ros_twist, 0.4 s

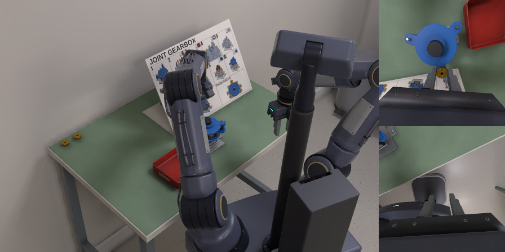R 298 -193 132, 0 0 -100, 3 -100 -1, 35. L 513 31 112, 0 0 -100, -6 100 0, 25. Base. Camera -776 595 1282, 69 -29 -66, -39 -92 0

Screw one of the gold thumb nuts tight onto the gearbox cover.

right_twist: {linear: {x: 0.000, y: 0.000, z: 0.000}, angular: {x: 0.00, y: 0.00, z: 0.00}}
right_gripper: {position: 0.035}
left_twist: {linear: {x: 0.000, y: -0.001, z: 0.000}, angular: {x: -0.01, y: -0.02, z: -0.07}}
left_gripper: {position: 0.040}
cmd_vel: {linear: {x: 0.000, y: 0.000}, angular: {z: 0.000}}
